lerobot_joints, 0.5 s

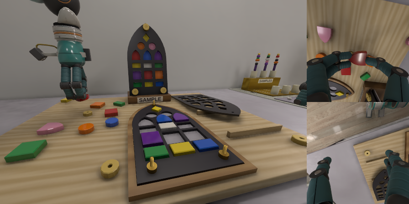R joints 134 100 -108 132 -76 78 145, 375 -300 931, 0 0 -100, 0 100 0, 126, tips 0 -75 146, 12 74 147, -12 74 147. L joints 131 71 -114 103 -71 66 71, 511 235 886, 0 0 -100, 93 36 0, 29, tips 0 25 130, 12 -21 131, -12 -22 131. Torso joints 408. Base. Camera 192 5 981, 95 5 -31, 6 -100 0
{"right_j1.pos": 134.4, "right_j2.pos": 99.5, "right_j3.pos": -108.3, "right_j4.pos": 131.8, "right_j5.pos": -76.4, "right_j6.pos": 77.7, "right_j7.pos": 144.8, "right_grip.pos": 100, "right_thumb_x.pos": 0.0, "right_thumb_y.pos": -74.9, "right_thumb_z.pos": 145.6, "right_index_x.pos": 11.5, "right_index_y.pos": 73.6, "right_index_z.pos": 146.7, "right_middle_x.pos": -11.5, "right_middle_y.pos": 73.6, "right_middle_z.pos": 146.7, "left_j1.pos": 130.7, "left_j2.pos": 70.9, "left_j3.pos": -114.4, "left_j4.pos": 103.1, "left_j5.pos": -71.3, "left_j6.pos": 66.0, "left_j7.pos": 71.2, "left_grip.pos": 23, "left_thumb_x.pos": 0.0, "left_thumb_y.pos": 24.9, "left_thumb_z.pos": 129.6, "left_index_x.pos": 11.5, "left_index_y.pos": -20.7, "left_index_z.pos": 130.7, "left_middle_x.pos": -11.5, "left_middle_y.pos": -22.1, "left_middle_z.pos": 131.1, "t1.pos": 408.4, "forward.pos": 0.0, "left.pos": 0.0, "turn_left.pos": 0.0}

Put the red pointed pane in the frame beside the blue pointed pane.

{"right_j1.pos": 134.5, "right_j2.pos": 99.6, "right_j3.pos": -108.3, "right_j4.pos": 131.8, "right_j5.pos": -76.4, "right_j6.pos": 77.7, "right_j7.pos": 144.8, "right_grip.pos": 100, "right_thumb_x.pos": 0.0, "right_thumb_y.pos": -74.9, "right_thumb_z.pos": 145.6, "right_index_x.pos": 11.5, "right_index_y.pos": 73.6, "right_index_z.pos": 146.8, "right_middle_x.pos": -11.5, "right_middle_y.pos": 73.6, "right_middle_z.pos": 146.8, "left_j1.pos": 128.7, "left_j2.pos": 66.2, "left_j3.pos": -108.3, "left_j4.pos": 106.9, "left_j5.pos": -73.8, "left_j6.pos": 67.4, "left_j7.pos": 29.9, "left_grip.pos": 12, "left_thumb_x.pos": 0.0, "left_thumb_y.pos": 16.9, "left_thumb_z.pos": 125.6, "left_index_x.pos": 11.5, "left_index_y.pos": -14.7, "left_index_z.pos": 127.7, "left_middle_x.pos": -11.5, "left_middle_y.pos": -14.1, "left_middle_z.pos": 128.1, "t1.pos": 408.1, "forward.pos": -0.1, "left.pos": -0.2, "turn_left.pos": 0.0}
